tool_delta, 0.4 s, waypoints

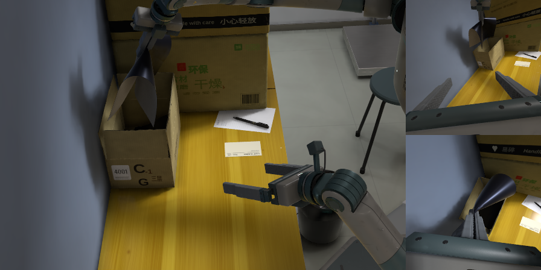R -229 918 1478, -44 85 29, 89 36 27, 3. L 57 955 973, -68 41 61, 72 23 65, 128. Camera 1389, -3 64 76, 100 5 0

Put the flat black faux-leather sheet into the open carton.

R558477545489521517501 L500500500500500500500
